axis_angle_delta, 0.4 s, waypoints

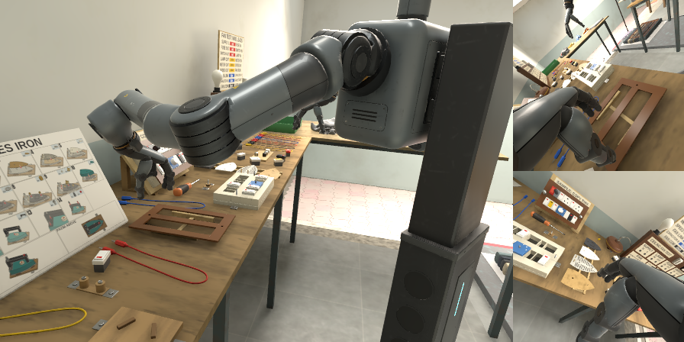R 540 -302 231, -2 0 -100, 94 34 -2, 96, tips 17 -13 122, 29 106 123, 6 107 125, -18 107 121. L 479 401 132, 0 -3 -100, -25 97 -3, 71, tips 17 -3 124, 28 -91 125, 6 -91 125, -13 -40 67. Base. Camera -320 778 463, 70 -65 -30, -67 -74 6

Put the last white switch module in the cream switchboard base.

right position: 0.0 0.0 0.0; rotation: -0.95 -0.31 -0.10 0.1; thumb: 0.0 0.0 0.0; index: 0.0 0.0 0.0; middle: 0.0 0.0 0.0; ring: 0.0 0.0 0.0
left position: -5.5 12.8 -0.5; rotation: 0.03 0.02 1.00 27.2; gripper: 7.1; thumb: 0.0 0.0 0.0; index: 0.0 0.0 0.0; middle: 0.0 0.0 0.0; ring: 0.0 0.0 -0.1
base: 0.0 0.0 0.0
